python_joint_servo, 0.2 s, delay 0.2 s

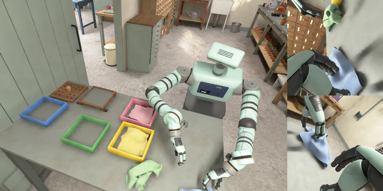R joints 92 52 -52 76 90 -67 31, 731 -133 105, 16 8 -98, 85 50 18, 40, tips 13 13 104, 18 66 105, 3 66 105. L joints 93 13 -6 36 63 -76 -36, 789 39 49, 37 6 -93, -39 92 -9, 40, tips 13 -13 104, 17 -65 105, 4 -66 105. Torso joints 113. Base. Camera 1217 -186 858, -74 -22 -63, -32 95 4
right.servo_j([1.601, 0.905, -0.911, 1.327, 1.567, -1.163, 0.550])
right.gripper.move(0.040)
right.move_thumb(0.013, 0.013, 0.104)
right.move_index(0.018, 0.066, 0.105)
right.move_middle(0.003, 0.066, 0.105)
left.servo_j([1.615, 0.229, -0.105, 0.625, 1.108, -1.321, -0.633])
left.gripper.move(0.040)
left.move_thumb(0.013, -0.013, 0.104)
left.move_index(0.017, -0.065, 0.105)
left.move_middle(0.004, -0.066, 0.105)
torso.move(0.113)
base.move(0.000, 0.000, 0.000)

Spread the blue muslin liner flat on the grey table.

right.servo_j([1.601, 0.920, -0.908, 1.346, 1.601, -1.188, 0.535])
right.move_thumb(0.013, 0.014, 0.104)
left.servo_j([1.783, 0.172, -0.110, 0.216, 1.095, -1.095, -0.872])
